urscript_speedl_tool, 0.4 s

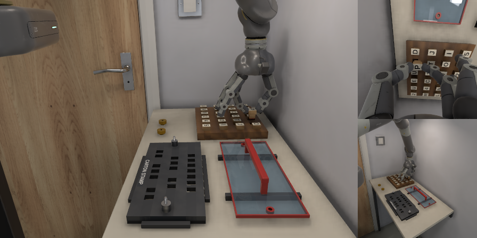R 216 270 781, 1 100 0, -100 1 3, 18, tips 0 -22 175, 30 99 174, 0 20 177, -30 100 174. Camera 354, -1 36 93, 100 4 0

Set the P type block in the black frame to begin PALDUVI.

speedl(in_tool([0.145, 0.153, -0.048, -0.01, 0.00, 0.02]), a=5)
rq_move(249)
set_thumb([0.000, 0.000, 0.000])
set_index([0.000, -0.007, 0.004])
set_middle([0.000, 0.000, 0.000])
set_ring([0.000, -0.004, 0.000])
